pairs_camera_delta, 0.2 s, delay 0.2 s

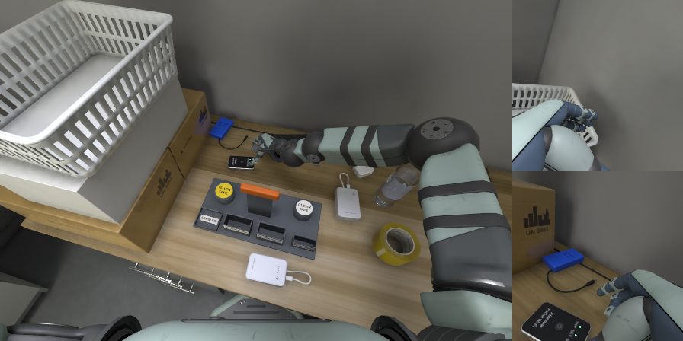R -8 -59 760, -59 39 71, 10 -83 55, 49, tips 13 -3 104, 13 82 106, 5 37 62, -9 33 55. L -142 -282 215, 55 -48 69, 84 29 -47, 81, tips 13 10 103, 18 -89 104, 3 -89 105, -11 -90 102. Base. Head 0 56. Camera 1421, 0 -56 -83

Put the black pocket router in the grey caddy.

R: position x=-6 y=+7 z=+15 rotation rx=-0.8 ry=+0.1 rz=-1.6 grip=-1 thumb thumb_x=+0 thumb_y=-1 thumb_z=+1 index index_x=+0 index_y=+0 index_z=+0 middle middle_x=+0 middle_y=+0 middle_z=+1 ring ring_x=+0 ring_y=+0 ring_z=+0 | L: position x=+0 y=+0 z=+0 rotation rx=+0.1 ry=+0.0 rz=+0.0 | base forward=+0 left=+0 turn_left=+0.0 | head pan=+0.1 tilt=-0.2
